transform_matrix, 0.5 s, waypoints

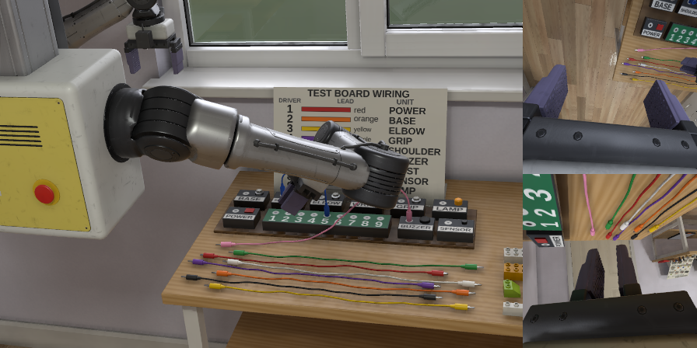R 420 -315 110, -29 58 -76, -89 -45 0, 19. L 506 -7 399, 0 0 -100, 0 -100 0, 94. Base. Camera -1072 -758 974, 85 28 -45, 27 -96 -9
right matrix: 0.345 -0.892 -0.294 0.420 -0.680 -0.453 0.577 -0.315 -0.647 0.001 -0.762 0.110; gripper: 0.019
left matrix: 1.000 0.001 0.000 0.506 0.001 -1.000 0.001 -0.007 0.000 -0.001 -1.000 0.399; gripper: 0.094
base: 0.000 0.000 0.000

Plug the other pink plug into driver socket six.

right matrix: 0.069 -0.988 -0.136 0.404 -0.466 -0.153 0.871 -0.193 -0.882 0.004 -0.471 0.047
